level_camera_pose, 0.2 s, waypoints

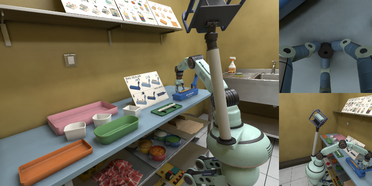R 398 421 1495, 0 100 0, -94 0 35, 22, tips 0 -18 146, 17 10 146, -17 9 146. Base. Camera 435, -2 25 97, 100 7 0
R600605624500600500406500535022t500500500i500500500m500500500 B500500500

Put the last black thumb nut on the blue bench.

R600605624500600500406500535025t500498500i502502500m498502500
